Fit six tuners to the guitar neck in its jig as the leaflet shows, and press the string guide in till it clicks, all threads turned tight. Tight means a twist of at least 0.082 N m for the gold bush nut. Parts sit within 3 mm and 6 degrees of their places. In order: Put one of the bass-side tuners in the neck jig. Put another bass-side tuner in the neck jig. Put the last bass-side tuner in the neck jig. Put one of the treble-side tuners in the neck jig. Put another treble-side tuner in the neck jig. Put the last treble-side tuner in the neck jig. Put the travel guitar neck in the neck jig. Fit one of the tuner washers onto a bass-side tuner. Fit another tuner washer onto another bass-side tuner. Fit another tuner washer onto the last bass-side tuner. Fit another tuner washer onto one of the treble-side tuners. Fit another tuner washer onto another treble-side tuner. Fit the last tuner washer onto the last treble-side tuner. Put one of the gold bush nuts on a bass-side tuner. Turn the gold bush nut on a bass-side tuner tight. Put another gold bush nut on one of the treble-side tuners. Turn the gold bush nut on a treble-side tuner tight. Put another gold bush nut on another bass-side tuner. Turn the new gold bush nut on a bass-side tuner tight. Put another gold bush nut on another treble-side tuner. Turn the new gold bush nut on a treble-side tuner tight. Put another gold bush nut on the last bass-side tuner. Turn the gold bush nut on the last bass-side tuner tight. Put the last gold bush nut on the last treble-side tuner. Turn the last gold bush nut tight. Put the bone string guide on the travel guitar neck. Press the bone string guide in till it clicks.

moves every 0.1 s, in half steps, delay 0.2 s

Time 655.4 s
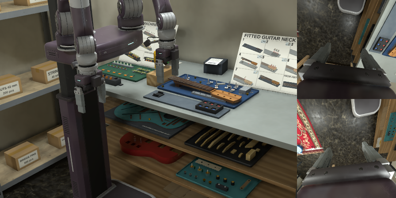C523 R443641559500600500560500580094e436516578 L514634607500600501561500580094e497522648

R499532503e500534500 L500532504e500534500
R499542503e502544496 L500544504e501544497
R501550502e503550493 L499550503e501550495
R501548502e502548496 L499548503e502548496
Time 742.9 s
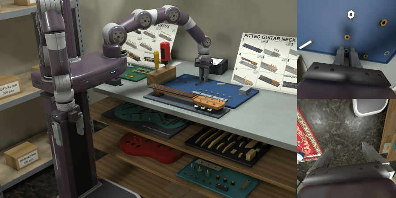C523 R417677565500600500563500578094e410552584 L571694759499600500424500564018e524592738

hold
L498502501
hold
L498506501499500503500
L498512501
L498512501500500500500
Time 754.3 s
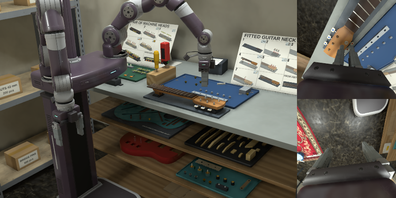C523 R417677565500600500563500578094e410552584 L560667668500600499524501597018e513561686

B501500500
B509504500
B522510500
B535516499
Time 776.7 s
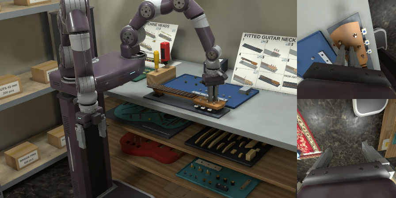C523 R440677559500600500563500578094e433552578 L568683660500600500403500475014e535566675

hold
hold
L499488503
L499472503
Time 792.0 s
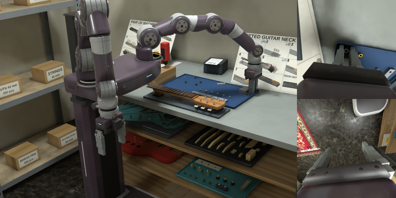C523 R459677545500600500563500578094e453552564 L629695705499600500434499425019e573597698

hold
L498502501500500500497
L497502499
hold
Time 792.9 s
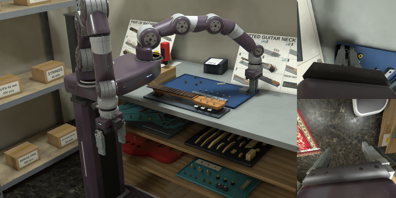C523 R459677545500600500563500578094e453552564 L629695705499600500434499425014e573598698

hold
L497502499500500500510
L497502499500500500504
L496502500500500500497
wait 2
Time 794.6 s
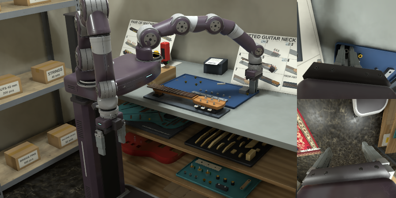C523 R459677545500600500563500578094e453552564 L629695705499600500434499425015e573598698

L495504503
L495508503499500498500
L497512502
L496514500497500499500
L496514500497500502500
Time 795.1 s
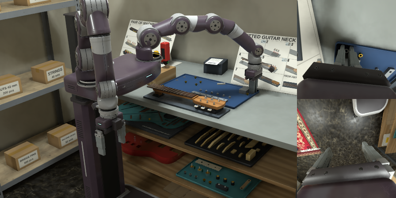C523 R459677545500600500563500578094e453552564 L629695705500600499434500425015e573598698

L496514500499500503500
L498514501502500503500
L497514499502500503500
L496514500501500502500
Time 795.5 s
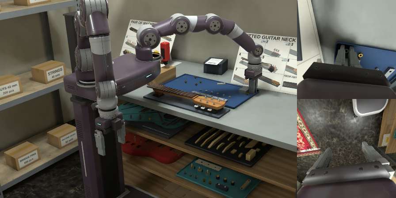C523 R459677545500600500563500578094e453552564 L629695705499600500434499425015e573599698

L494514501502500499500
hold
L496514500502500499500
L496514500499500498500
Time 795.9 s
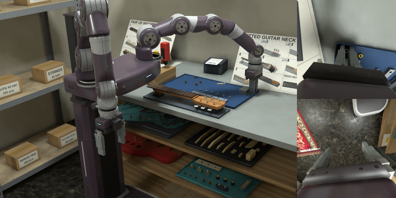C523 R459677545500600500563500578094e453552564 L629695705500600501434500425015e573598698

hold
L497514502498500501500
L497510502499500503500
L498504501
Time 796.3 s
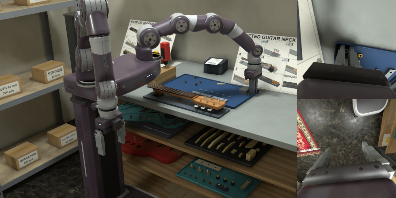C523 R459677545500600500563500578094e453552564 L629695705500600500434500425015e573598698

L498500501
L498496501
L498490501
L498482501
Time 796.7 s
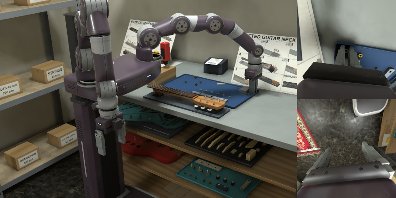C523 R460677545500600500563500578094e453552564 L629695705499600500434499425015e573597698

L498478501
L497480499
L497486499
hold
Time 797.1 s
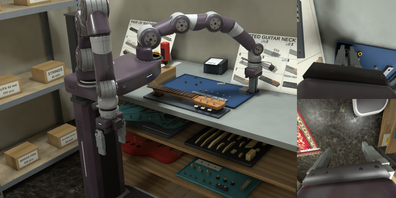C523 R459677545500600500563500578094e453552564 L629692705499600500434499425015e572594698

hold
hold
L498490501
L497482499
L492480498
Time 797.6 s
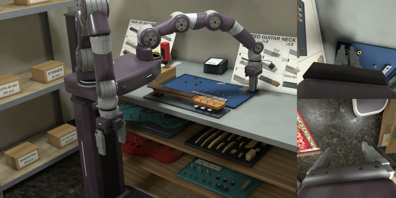C523 R460677545500600500563500578094e453552564 L629691705499600500434499425015e572594698

L485486495
L478492490
L473496486
L471498487
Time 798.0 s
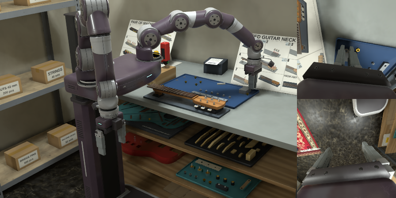C523 R459677545500600500563500578094e453552564 L627687705500600500434500425015e571589697

L471498487
L471498487
L470498488
L468498486
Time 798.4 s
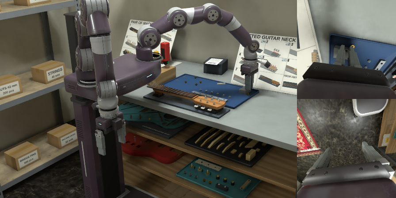C523 R459677545500600500563500578094e453552564 L621687702500600500434500425015e569584696

L471498487
L471498487
L471498487
L468498486
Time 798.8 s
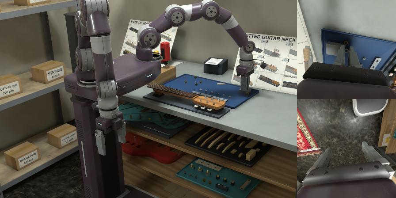C523 R459677545500600500563500578094e453552564 L615687699500600500434500425015e567579694

L470498488
L471498487
L471498487
L471498487
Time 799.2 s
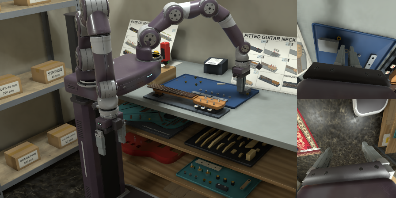C523 R459677545500600500563500578094e453552564 L609687696499600500434500425015e565576692

L471498487
L470498488
L470498488
L471498487
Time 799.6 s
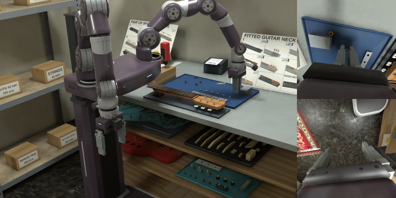C523 R459677545500600500563500578094e453552564 L603687693500600500434500425015e563573691

L474500488
L482504492
L488508495
L492512498
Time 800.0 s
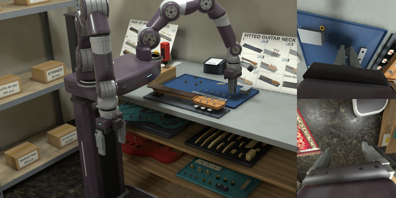C523 R459677545500600500563500578094e453552564 L598688691500600500434500425015e561571689

L497514499
hold
hold
L498498501
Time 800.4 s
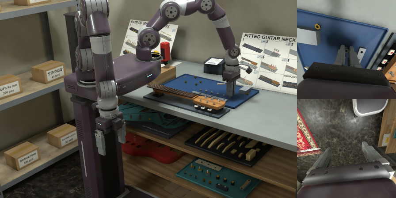C523 R459677545500600500563500578094e453552564 L597690690499600500434499425015e562573689

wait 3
L497500502
L495500503
hold
hold
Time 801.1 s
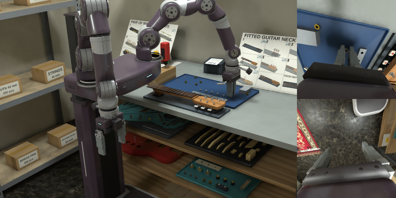C523 R459677545500600500563500578094e453552564 L597691690499600500434499425015e562573689

L498502501
L498504501
L498506501
L498506501
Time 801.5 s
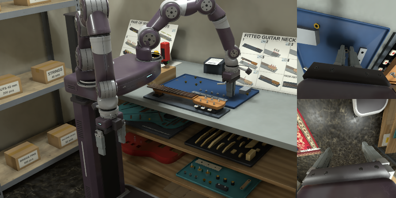C523 R459677545500600500563500578094e453552564 L596691691499600500434499425015e562573689

L498506501
L500504500
hold
L500500500500500500495
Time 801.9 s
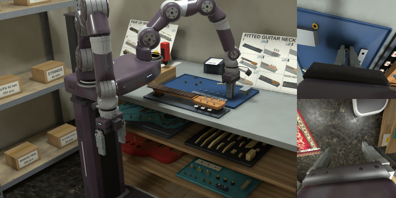C523 R459677545500600500563500578094e453552564 L596693691499600500434499425015e563574690

hold
L498498501
hold
L497494499
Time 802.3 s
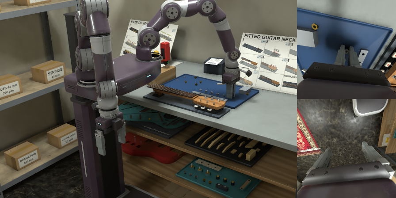C523 R459677545500600500563500578094e453552564 L596693691499600500434499425014e563575689

L494470494
L489440486
L475420461500502500500
L459414436498504501500
L447432415498506501500
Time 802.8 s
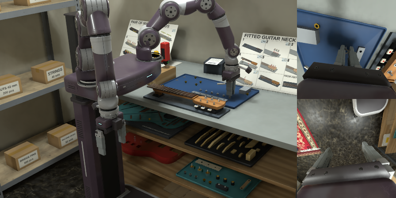C523 R460677545500600500563500578094e453552564 L595685688500600500434500425014e558565687

L440460403499506503500
L441482400499506503500
L445494407498506501500
L456504431497504502500
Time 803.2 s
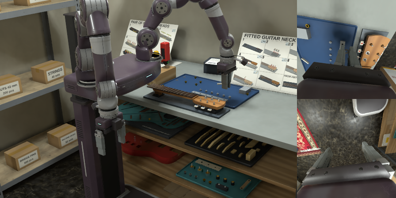C523 R459677545500600500563500578094e453552564 L584673670500600501431501428014e548555675

L471512455497502502500
L483522475498502501500
L492526491
L497516499
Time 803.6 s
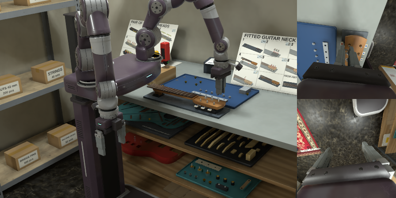C523 R459677545500600500563500578094e453552564 L576674656499600500429500430014e546556668

hold
hold
L498498501
hold
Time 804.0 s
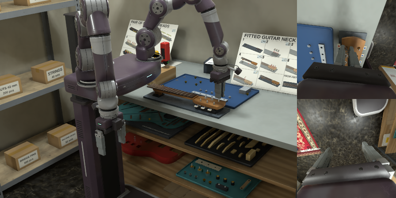C523 R459677545500600500563500578094e453552564 L576677656499600500429499430014e547557667

hold
L501500502
hold
hold
hold
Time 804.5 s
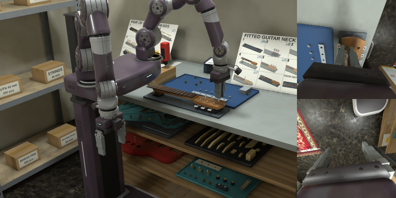C523 R459677545500600500563500578094e453552564 L576677656499600500429499430014e547558667

L498508501
L499518498501500502500
L499518498
L500514500
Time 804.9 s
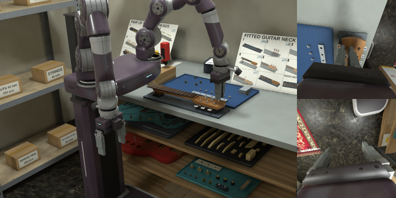C523 R459677545500600500563500578094e453552564 L576679655499600500429499430014e548559666

L498512501
L497510502
L498506501
hold
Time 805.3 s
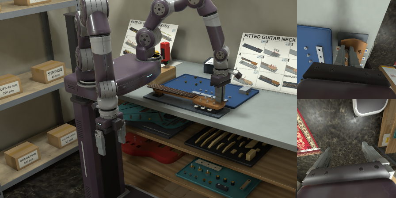C523 R459677545500600500563500578094e453552564 L576683655498600501429499430014e550561666

hold
L499498503500500500510
L499498503498500501507
hold
hold
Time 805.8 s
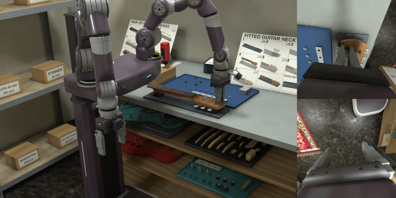C523 R459677545500600500563500578094e453552564 L576683655498600500429499430024e550562666

L498496501
L498482501
L498466501
L498464501
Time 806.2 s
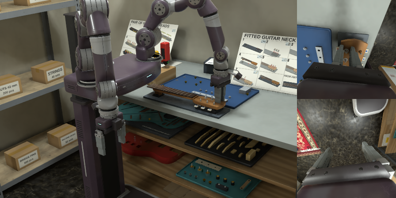C523 R459677545500600500563500578094e453552564 L576682655498600500429498430021e549561666

L498470501
L499484503
L499494503
hold
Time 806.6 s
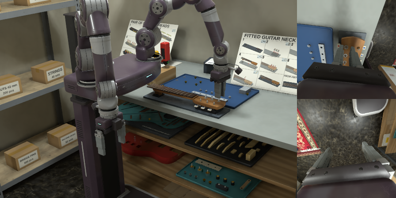C523 R459677545500600500563500578094e453552564 L576676655498600500429499430021e546556667

hold
L490498529502500499497
L483498561502498499497
L475498591
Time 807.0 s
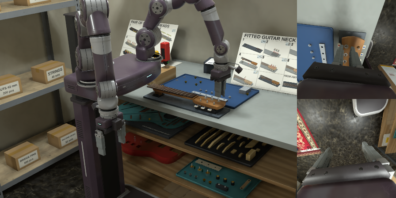C523 R459677545500600500563500578094e453552564 L575675658498600500429499430020e546556669

L471500612
L468500622500498500500
L467498624
L467498624502498499500
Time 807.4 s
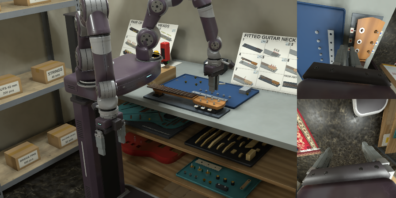C523 R459677545500600500563500578094e453552564 L570675680499600499430498429018e545553682

L467498624
L465498625504496500500
L465498625
L465498625
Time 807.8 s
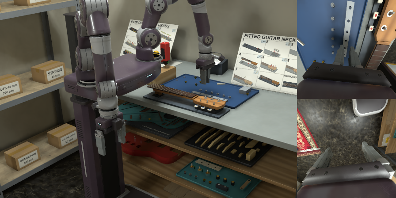C523 R459677545500600500563500578094e453552564 L563675706499600499431499428018e541552700

L467498624503498501500
L465498625
L465498625503498501500
L465498625504496500500
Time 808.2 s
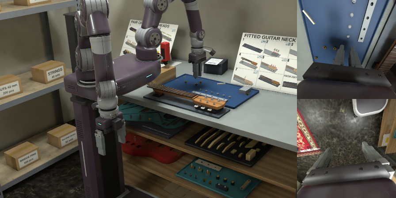C523 R459677545500600500563500578094e453552564 L557675732500600499432499427018e535553717

L466500623
L468508619
L470520613503498501500
L474530597
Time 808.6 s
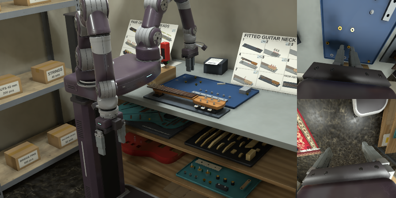C523 R459677545500600500563500578094e453552564 L550676758500600499433500426018e529558731

L478536576
L483532554
L489524537
L496512516
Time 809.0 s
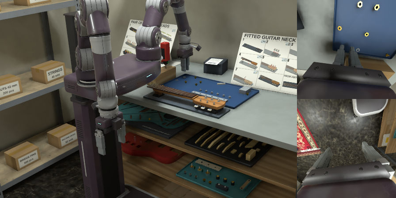C523 R459677545500600500563500578094e453552564 L546683775500600499434500425018e526568742

hold
L500498500
hold
L500500500
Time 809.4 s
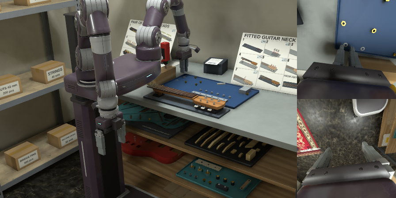C523 R459677545500600500563500578094e453552564 L545685777500600500434500425018e526570744

L505518497500510500500
L510534494500518500500
L509536495500516500500
L503526498500508500500
L502518499
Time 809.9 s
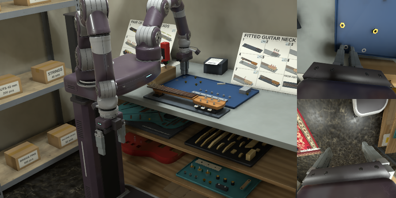C523 R459677545500600500563500578094e453552564 L547690777500600500428500431018e528574745

L499512498
L499506498500500500500
hold
hold
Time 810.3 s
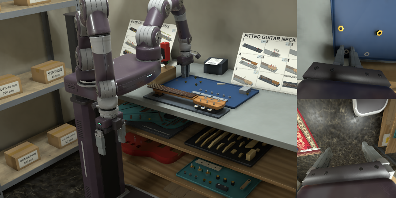C523 R459677545500600500563500578094e453552564 L547694777500600500426500432018e529577746

hold
L499500498500500500497
hold
L501500497500500500497
hold
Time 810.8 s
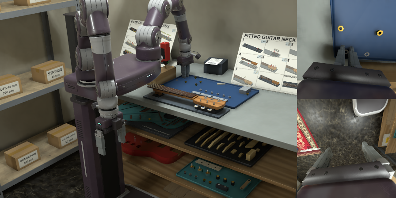C523 R459677545500600500563500578094e453552564 L547694777500600500426499432015e529577746

hold
L499500498500500500496
L499500498500500500509
hold
L502500499
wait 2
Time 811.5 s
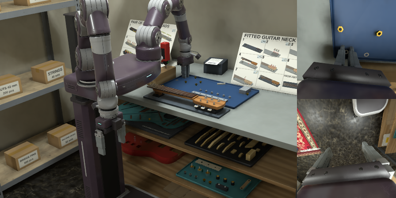C523 R459677545500600500563500578094e453552564 L547694776500600499426499432014e529577746

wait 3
L499500498500500500510
L499500498500500500504
L500502500500500500497
hold
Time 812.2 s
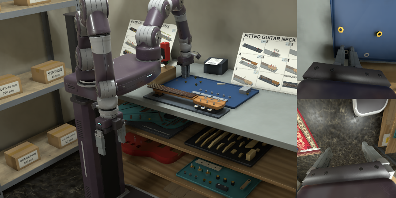C523 R459677545500600500563500578094e453552564 L547694776500600500426499432025e529577746

hold
L500502500500500500497
hold
hold
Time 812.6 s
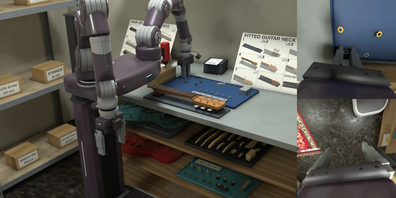C523 R459677545500600500563500578094e453552564 L547694776500600500426499432021e530577746

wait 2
L497502499500500500497
hold
L497502499500500500497
hold
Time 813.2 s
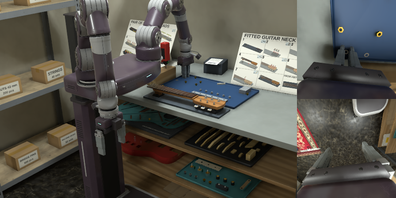C523 R459677545500600500563500578094e453552564 L547694776500600500426500432016e529577746

hold
L498502501
hold
L498502501
hold
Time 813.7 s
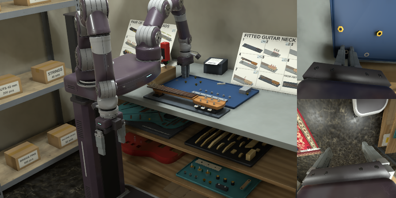C523 R459677545500600500563500578094e453552564 L547694776500600500426500432014e529577746

hold
hold
L499502498500500500504
hold
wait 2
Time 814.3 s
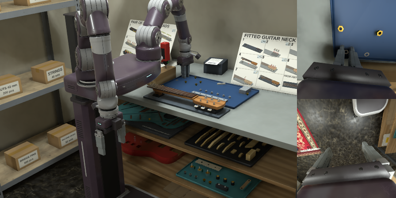C523 R459677545500600500563500578094e453552564 L547694776500600500426500432019e529577746

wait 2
L500502500500500500497
L499502498500500500496
hold
L499502498500500500497
